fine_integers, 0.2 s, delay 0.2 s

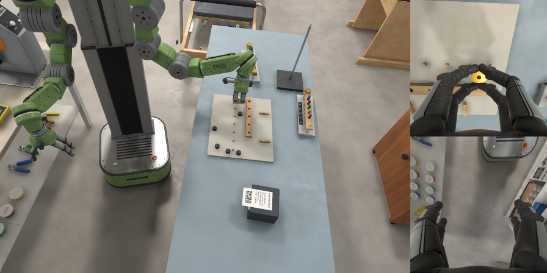R 423 -263 62, 0 0 -100, 0 100 0, 126, tips 18 -74 147, 18 74 147, -18 74 147, -18 -74 147. L 237 585 51, 0 0 -100, -96 27 0, 0, tips 20 6 145, 18 -7 144, -18 -4 144, -18 5 144. Base. Camera 1182 187 1143, -56 15 -82, 18 98 5
42281,-26310,6207,-9,-31409,-2,12610,1843,-7385,14667,1842,7367,14672,-1842,7367,14672,-1842,-7367,14672,23745,58532,5116,18934,-25049,10,0,1950,567,14460,1842,-669,14434,-1842,-428,14388,-1842,487,14422,0,0,0

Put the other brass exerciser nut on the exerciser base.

42285,-26315,6202,-9,-31410,-12,12610,1843,-7381,14669,1842,7362,14675,-1842,7362,14675,-1842,-7362,14675,27262,63054,7836,24053,-20231,94,0,1861,-410,13963,1842,792,13725,-1842,878,13682,-1842,-940,13678,-1,-1,-2
